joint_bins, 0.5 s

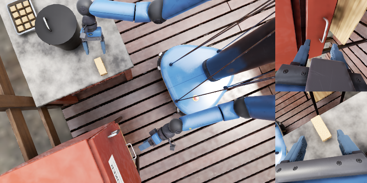R joints 28 28 66 40 -98 87, 592 -328 122, 22 60 -76, 94 -35 0, 77. L joints -5 -8 86 -46 -23 -44, 560 237 38, 87 21 -46, -47 0 -88, 54. Torso joints 504. Camera 500 16 1030, -3 -7 -100, -92 40 0

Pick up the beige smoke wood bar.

128 128 128 128 128 128 209 128 128 127 128 128 128 146 122
